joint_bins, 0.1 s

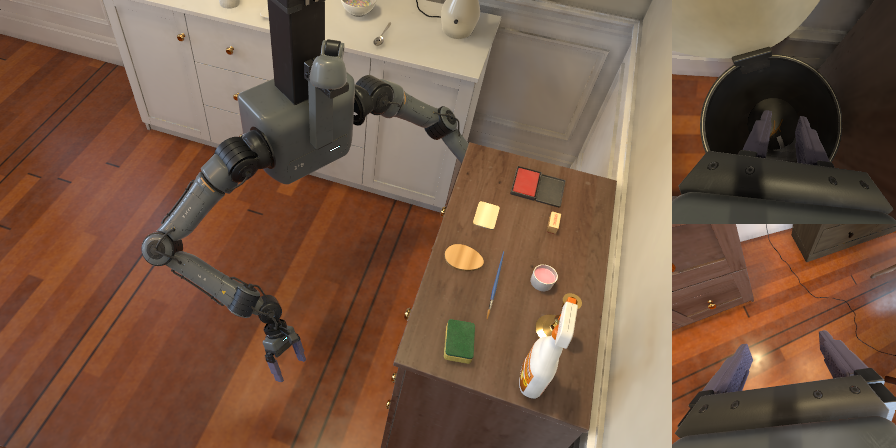R joints -7 58 -23 111 -26 -46 -124, 455 -367 554, 57 -6 -82, 26 -93 25, 94. L joints 12 55 -42 48 -15 -7 -98, 437 666 400, 48 23 -84, 43 -90 0, 36. Torso joints 194. Base. Camera 1153 -727 2236, -50 37 -78, 59 81 1

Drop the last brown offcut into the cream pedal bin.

128 128 128 128 128 128 128 255 122 135 130 139 127 124 133 205 128 128 128 128
